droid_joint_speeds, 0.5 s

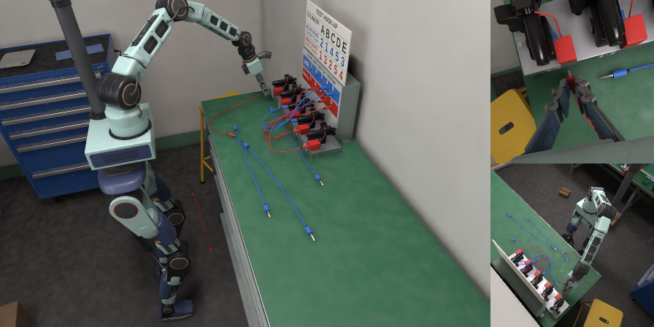R joints -47 56 -20 76 8 33 31, 623 345 921, 35 0 -94, 1 -100 0, 12. Torso joints 429. Base. Camera 218 -1159 1772, 14 76 -64, 97 -23 -6

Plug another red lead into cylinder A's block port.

[0.04, 0.02, 0.01, -0.05, 0.00, 0.02, -0.02, 1.00, 0.000, 0.000, 0.000, 0.000]
